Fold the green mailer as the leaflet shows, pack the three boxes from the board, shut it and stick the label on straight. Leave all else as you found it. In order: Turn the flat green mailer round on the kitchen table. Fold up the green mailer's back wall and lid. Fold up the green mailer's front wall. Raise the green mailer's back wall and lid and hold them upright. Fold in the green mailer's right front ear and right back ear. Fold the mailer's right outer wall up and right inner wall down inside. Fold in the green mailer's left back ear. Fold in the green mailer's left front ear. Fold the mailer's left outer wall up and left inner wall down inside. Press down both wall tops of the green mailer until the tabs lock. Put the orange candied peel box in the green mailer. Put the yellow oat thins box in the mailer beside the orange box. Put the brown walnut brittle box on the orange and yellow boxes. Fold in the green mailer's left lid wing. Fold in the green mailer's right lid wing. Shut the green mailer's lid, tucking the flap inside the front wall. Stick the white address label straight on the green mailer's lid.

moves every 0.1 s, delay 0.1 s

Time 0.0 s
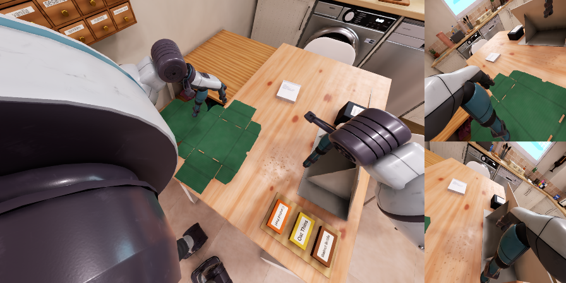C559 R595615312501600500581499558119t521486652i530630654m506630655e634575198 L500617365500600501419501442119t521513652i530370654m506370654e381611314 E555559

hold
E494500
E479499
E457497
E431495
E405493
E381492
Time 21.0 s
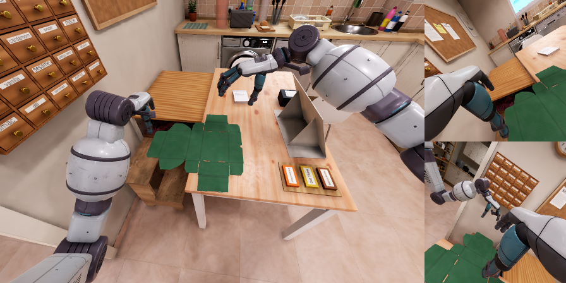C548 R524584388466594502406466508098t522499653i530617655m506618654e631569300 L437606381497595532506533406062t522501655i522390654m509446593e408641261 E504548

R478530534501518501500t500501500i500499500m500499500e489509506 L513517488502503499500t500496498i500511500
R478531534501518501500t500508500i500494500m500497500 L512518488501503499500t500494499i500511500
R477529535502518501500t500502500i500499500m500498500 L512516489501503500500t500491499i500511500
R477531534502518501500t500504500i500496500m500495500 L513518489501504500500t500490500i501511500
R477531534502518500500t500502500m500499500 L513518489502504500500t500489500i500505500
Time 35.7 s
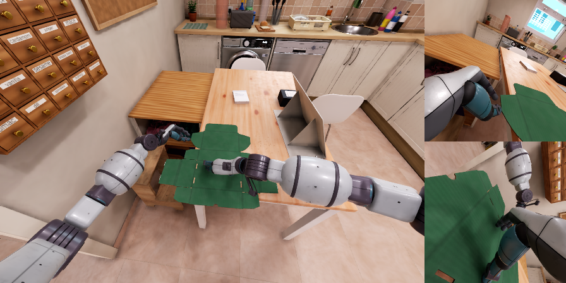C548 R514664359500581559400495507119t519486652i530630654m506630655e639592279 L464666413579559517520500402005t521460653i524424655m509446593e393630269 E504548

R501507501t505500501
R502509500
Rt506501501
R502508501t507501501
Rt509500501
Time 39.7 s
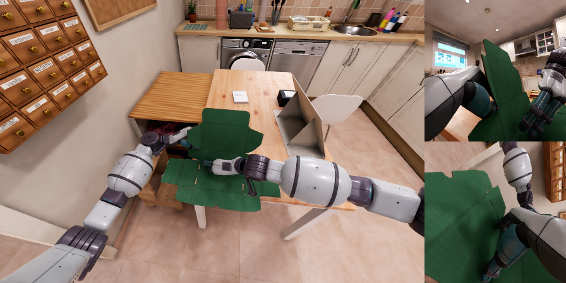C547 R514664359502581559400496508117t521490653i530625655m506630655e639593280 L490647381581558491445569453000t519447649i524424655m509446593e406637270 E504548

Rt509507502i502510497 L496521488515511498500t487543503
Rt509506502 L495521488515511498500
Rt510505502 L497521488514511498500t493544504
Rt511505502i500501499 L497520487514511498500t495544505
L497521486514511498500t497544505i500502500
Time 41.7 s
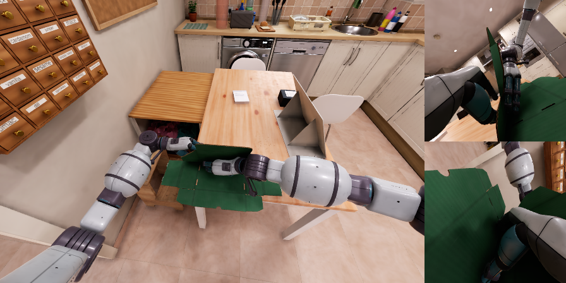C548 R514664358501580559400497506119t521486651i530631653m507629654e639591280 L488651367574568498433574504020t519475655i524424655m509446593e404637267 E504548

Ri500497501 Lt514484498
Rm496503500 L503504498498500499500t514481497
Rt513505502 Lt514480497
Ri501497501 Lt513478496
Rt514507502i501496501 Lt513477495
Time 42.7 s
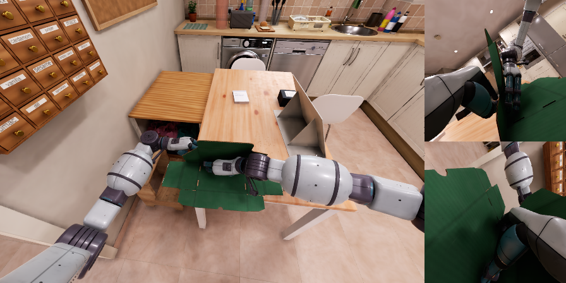C548 R514664359500581559400496505119t522484651i529628654m506630655e639591281 L489652369577564493436577504000t530445649i524424655m509446593e408637272 E504548

Rt513510503i502487504 L493509530490496495500t502500500e512494521
Rt512511504i501486504 L485510532489492496500t499505502e505494515
Rt511512504i501488503m502499500 L479509532489489498500t496509503
Ri501490502m504497500 L469507526492489500500t495510503
Rt511513504i502492501m504496500 L457504519498489502500t492511503
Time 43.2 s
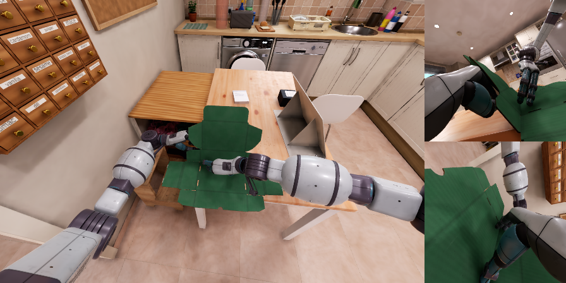C548 R514664359500581559400495506119t523483651i529622656m503633654e639591280 L481655384582557493442580483000t529450651i524424655m509446593e410633279 E504548

R502510502498502502500t510514504 L450502509502489504500t493509502
R502508502497502501500 L450500499503489506500t495506501e466499473
R502503503494502501500t510514504i502490502 L461498485504488507500e463503458
R502497505489502502500i501489503 L475494471504487508500
R502491506486503502500t508511503 L487492460503487509500
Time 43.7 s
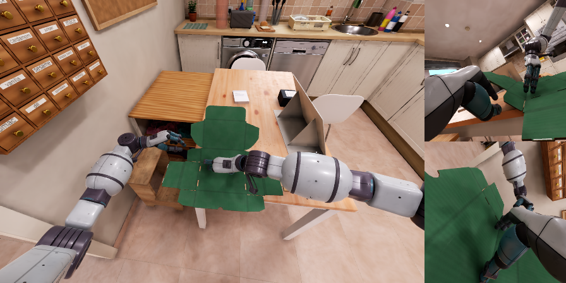C548 R515663359501586552400496509112t526490653i531616657m505630654e639587283 L459654380574566513438574474004t522459653i524424655m509446593e393634260 E504548

R501486506485503502500t505507502i500502500 L492490455502486510500
R501483505485503501500t497498500i499514497 L493490453502486510500
R502482505485503501500t491491497i499516496e496471520 L494490453503486509500
R502488503489502500500t491490497 L496493467503491506500
R501495502495501500500i500505499 L499498486501497502500
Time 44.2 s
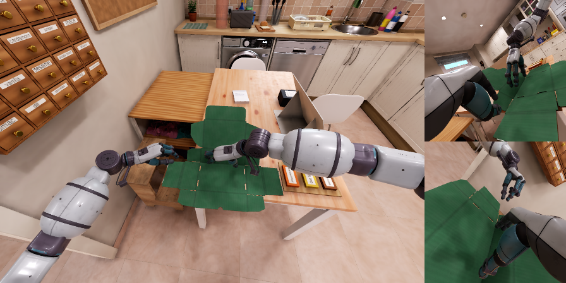C548 R516655361502596529401498515118t524490653i530627655m505630654e638573293 L455649358555577532433564462004t522459653i524424655m509446593e377631226 E504548

Ri500503499
hold
hold
hold
hold
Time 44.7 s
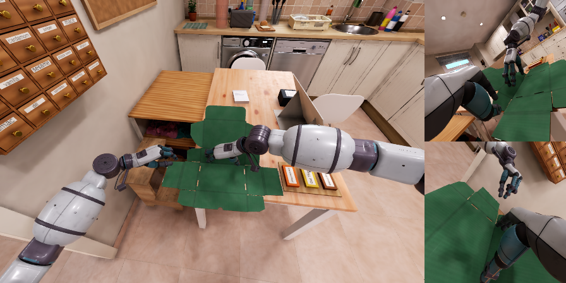C548 R516655361502596528401498515119t522486652i530630654m505630654e637573293 L455649357556577532434564462004t522459653i524424655m509446593e376631226 E504548

R499501499 L500501499
hold
hold
hold
B498500500
B489498500
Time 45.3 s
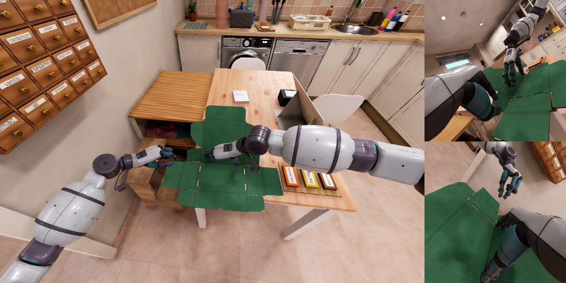C548 R516655361502596528401498515119t522486652i530630654m505630654e637573293 L455649357556577532434564462004t522459653i524424655m509446593e376631225 E504548

B475496499
B460493498
B449492498
B444491498
B445491498
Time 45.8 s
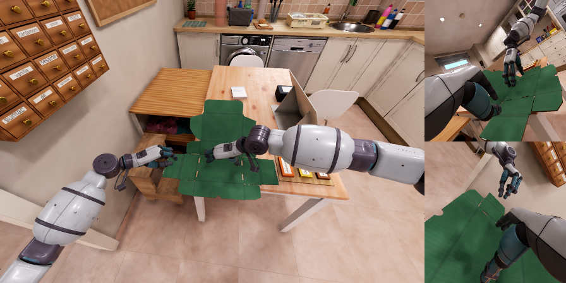C548 R516655361502596528401498515119t522486652i530630654m505630654e637573290 L454649357556577532434564462004t522459653i524424655m509446593e377631222 E504548

B451491498
B461493498
B474496498
hold
hold
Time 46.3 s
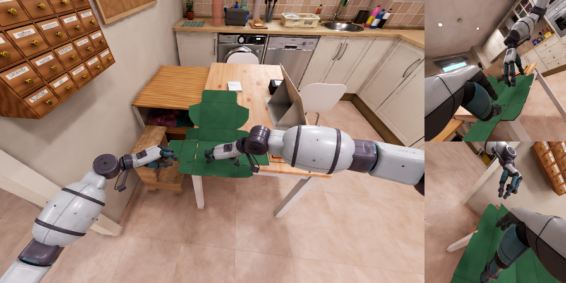C547 R516655361502596528401497515119t522486652i530630654m505630654e637573294 L454648358556577533434564462004t522459653i524424655m509446593e376632227 E504548

hold
hold
hold
hold
hold
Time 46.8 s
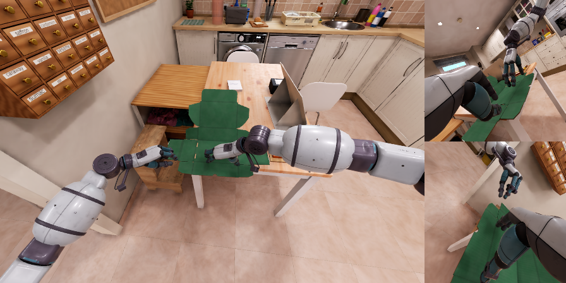C548 R516655361502596528401498515119t522486652i530630654m505630654e637573293 L455649357556577532434564462004t522459653i524424655m509446593e376631225 E504548

hold
hold
hold
R497499518496500500500 L515497494501494499500t499503500i499498500
R494499537492500500500 L530495490502487498500t500506500i499494500
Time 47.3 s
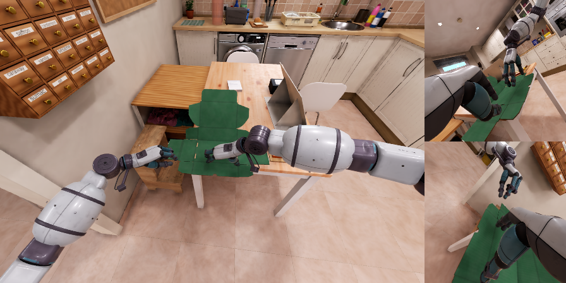C548 R516655361502596528401498515119t522486652i530630654m505630654e637573293 L455649357556577532434564462004t522459653i524424655m509446593e376631225 E504548

R491499545491499501500 L536495488502484497500t500509500i499491500
R492500543491499501500 L535495488503484497500t500511500i499490500
R494501538492500501500e471502522 L537498486504485497500
R496502533493500501500 L540502483504485496500i499496500e552528462
R499506527494500500500 L542508481504485496500e565530457
